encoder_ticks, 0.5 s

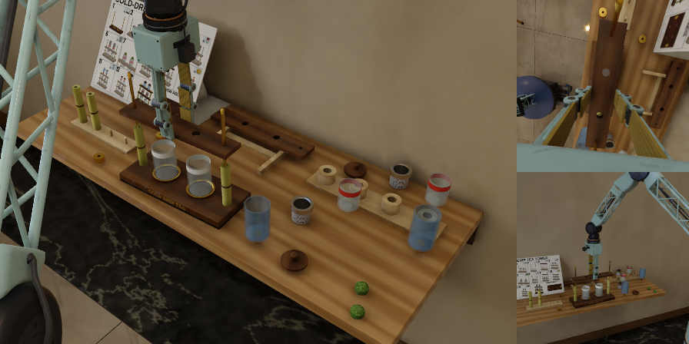R joints -16 45 100 -1 36 -61, 794 218 206, -1 -1 -100, 98 -21 -1, 57. Torso joints 162. Base. Camera -164 -387 957, 72 30 -63, 39 -92 0
1864,2556,3184,2037,2460,1354,57,162,0,0,2048

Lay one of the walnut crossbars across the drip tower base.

1864,2588,3193,2035,2415,1356,47,162,0,0,2048
